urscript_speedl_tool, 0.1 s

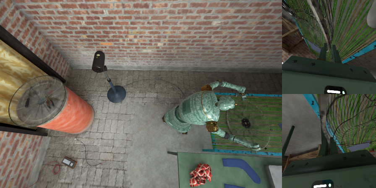R 1305 1727 -6, 47 87 -12, 26 -1 96, 9. L 1401 1720 644, 48 74 -47, 13 47 87, 16. Base. Camera 2359, -4 91 40, 100 4 0

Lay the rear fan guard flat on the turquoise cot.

speedl(in_tool([0.006, 0.000, 0.035, 0.05, 0.19, -0.02]), a=5) # right
rq_move(255) # right
speedl(in_tool([0.016, 0.033, 0.045, -0.03, 0.17, -0.10]), a=5) # left
rq_move(255) # left
set_base([0.000, 0.000, 0.00])
